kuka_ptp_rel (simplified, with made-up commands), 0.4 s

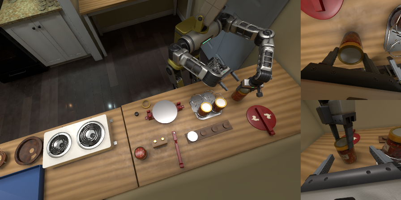R joints 96 1 -122 125 20 -108 -49, 413 8 124, 95 3 -32, 3 -100 -2, 110. L joints 96 9 -97 67 99 -95 -167, 493 37 119, -10 11 -99, -72 -70 0, 72. Torso joints 402. Base. Camera 550 -722 1030, -40 20 -89, 59 80 -9

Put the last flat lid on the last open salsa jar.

R: PTP_REL {A1 12.36, A2 27.04, A3 4.34, A4 11.36, A5 13.30, A6 20.23, A7 -11.16}
R: GRIP(85.6)
L: PTP_REL {A1 2.73, A2 -0.05, A3 0.26, A4 0.59, A5 2.36, A6 -1.55, A7 1.09}
L: GRIP(60.1)
